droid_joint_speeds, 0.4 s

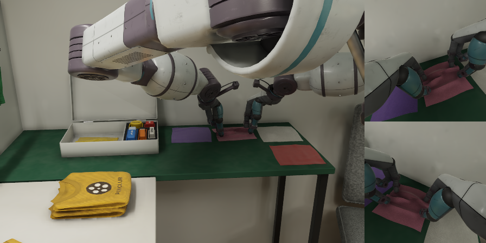R joints 57 59 -62 105 33 -52 78, 695 -296 21, 5 27 -96, 95 -30 -4, 12, tips 21 35 153, 23 81 155, 9 54 93. L joints 91 17 -103 86 43 -43 79, 722 -176 21, -11 -26 -96, -95 30 3, 11, tips 21 -38 154, 23 -84 155, 9 -54 93. Torso joints 517. Base. Camera -345 500 519, 84 -41 -35, -44 -90 -1

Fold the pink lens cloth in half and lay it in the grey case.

[-0.01, 0.01, 0.00, 0.03, -0.02, -0.01, 0.02, 0.96, 0.001, 0.009, 0.000, 0.000, -0.012, 0.001, 0.000, 0.000, 0.000, 0.00, 0.02, 0.00, 0.04, -0.02, -0.01, 0.03, 1.00, 0.001, -0.015, -0.002, 0.002, 0.016, 0.000, 0.000, 0.000, 0.000, 0.000, 0.000, 0.000, 0.000]
